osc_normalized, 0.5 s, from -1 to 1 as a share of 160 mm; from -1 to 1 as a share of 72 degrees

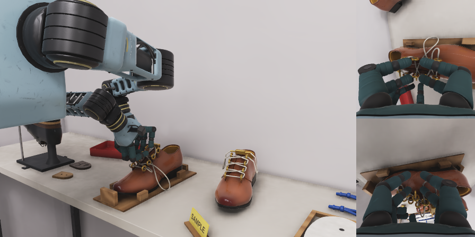R 451 45 99, 6 -29 -96, 99 -13 10, 17, tips 19 -17 131, 19 16 131, -19 17 131, -19 -17 131. L 427 -43 122, 66 -16 -74, -74 2 -67, 12, tips 19 14 109, 19 -14 109, -19 -14 109, -19 14 109. Base. Camera -231 -683 396, 77 61 -18, 62 -79 -2

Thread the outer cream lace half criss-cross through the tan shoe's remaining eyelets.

[-0.029, -0.038, -0.009, -0.038, -0.124, 0.101, 0.76, 0.000, 0.011, -0.001, 0.000, -0.008, 0.001, 0.000, -0.006, -0.001, 0.000, 0.007, 0.001, 0.000, 0.000, 0.000, 0.000, 0.000, 0.000, 0.78, 0.000, 0.000, 0.000, 0.000, 0.000, 0.000, 0.000, 0.000, 0.000, 0.000, 0.000, 0.000, 0.000, 0.000, 0.000]
